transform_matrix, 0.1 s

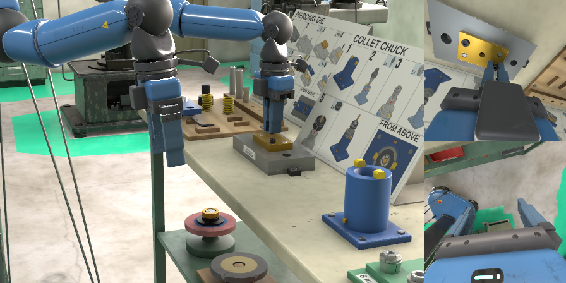R 573 -283 140, 13 -1 -99, 64 -76 9, 94. L 591 224 53, -1 -1 -100, -79 62 0, 11. Base. Camera 1061 -1270 489, -37 88 -29, 92 38 0
right matrix: 0.756 0.642 0.126 0.573 0.648 -0.762 -0.008 -0.283 0.091 0.088 -0.992 0.140; gripper: 0.094
left matrix: -0.616 -0.787 -0.008 0.591 -0.787 0.616 -0.006 0.224 0.010 0.002 -1.000 0.053; gripper: 0.011
base: 0.000 0.000 0.000

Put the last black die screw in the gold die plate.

right matrix: 0.756 0.642 0.126 0.574 0.648 -0.762 -0.008 -0.283 0.091 0.088 -0.992 0.139
left matrix: -0.903 -0.430 -0.004 0.591 -0.430 0.903 -0.008 0.224 0.007 -0.006 -1.000 0.050; gripper: 0.000
